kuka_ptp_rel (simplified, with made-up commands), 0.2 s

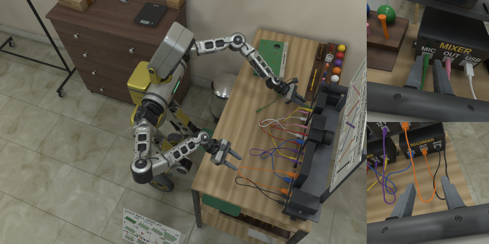R joints 126 64 -125 130 44 -61 -98, 501 -251 1004, 82 -2 -57, -2 -100 0, 45. L joints 95 34 -126 66 27 -22 -86, 727 273 879, 88 -2 -48, -2 -100 0, 19. Torso joints 346. Base. Camera 582 -847 2292, -26 47 -84, 93 37 -7

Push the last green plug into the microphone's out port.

L: PTP_REL {A1 -1.30, A2 7.50, A3 4.89, A4 7.80, A5 -10.81, A6 2.81, A7 1.61}
L: GRIP(58.6)
